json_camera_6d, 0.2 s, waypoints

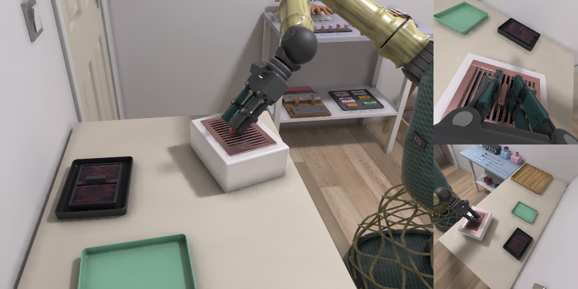R 47 -58 950, -64 76 15, -41 -50 76, 24. Camera 1392, 0 -84 -55
{"arm": {"position": [0.047, -0.058, 0.950], "rotation": [-0.652, -0.422, -0.630, -0.411, -0.502, 0.761], "gripper": 0.024}}

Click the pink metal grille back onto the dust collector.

{"arm": {"position": [0.052, -0.075, 0.943], "rotation": [-0.651, -0.420, -0.632, -0.411, -0.505, 0.759], "gripper": 0.059}}
